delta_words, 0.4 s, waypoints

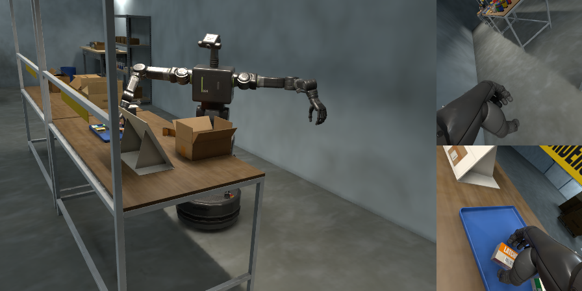R -615 677 2234, 0 100 0, -37 0 -93, 60, tips 15 10 124, 21 85 125, 4 86 125, -12 85 122, -28 86 109. L 600 511 2020, -4 100 6, -50 -7 86, 40, tips 15 -19 124, 21 -74 126, 4 -75 125, -13 -75 121, -27 -77 109. Base. Camera 1491, 2 32 95, 100 -5 0

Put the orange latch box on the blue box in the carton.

R down 8 tipaway 0 close 3t500502500i500497500m500496500r500497500l500497500 L right 0 tipaway 0 open 1t500501500i500500500m500499500r500499500l500500500 B500500500
